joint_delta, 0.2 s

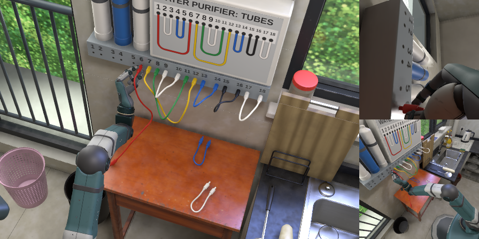R joints -12 39 94 -95 -56, 742 128 429, 84 -33 43, -13 65 75, 3, tips 16 33 125, 16 58 126, 7 45 63. Torso joints 513. Base. Camera -333 -455 1649, 59 22 -78, 40 -91 4

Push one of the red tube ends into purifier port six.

R500505492504501497t501514496i502487496m500500500 B500500500
